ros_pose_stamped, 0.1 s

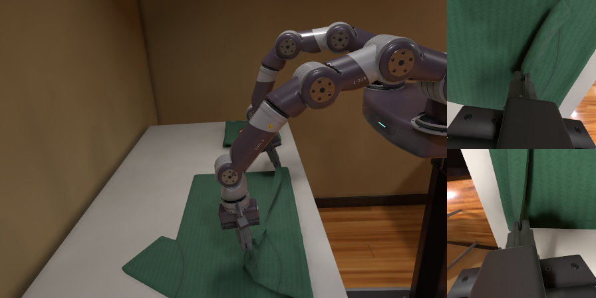R 417 -251 49, -34 6 -94, 94 1 -34, 4. L 537 255 70, -13 -1 -99, -99 0 13, 4. Base. Camera 505 967 657, 9 -91 -40, -99 -6 -8
right_pose: {position: {x: 0.4167, y: -0.2510, z: 0.0487}, orientation: {x: -0.698, y: -0.694, z: 0.101, w: 0.145}}
right_gripper: {position: 0.0044}
left_pose: {position: {x: 0.5369, y: 0.2552, z: 0.0698}, orientation: {x: 0.706, y: -0.705, z: -0.043, w: 0.051}}
left_gripper: {position: 0.0041}
base: {forward: 0.0000, left: 0.0000, turn_left: 0.000}

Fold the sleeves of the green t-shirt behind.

right_pose: {position: {x: 0.4190, y: -0.2512, z: 0.0416}, orientation: {x: -0.696, y: -0.693, z: 0.106, w: 0.153}}
right_gripper: {position: 0.0018}
left_pose: {position: {x: 0.5443, y: 0.2555, z: 0.0486}, orientation: {x: 0.706, y: -0.705, z: -0.043, w: 0.052}}
left_gripper: {position: 0.0014}
base: {forward: 0.0000, left: -0.0001, turn_left: 0.000}
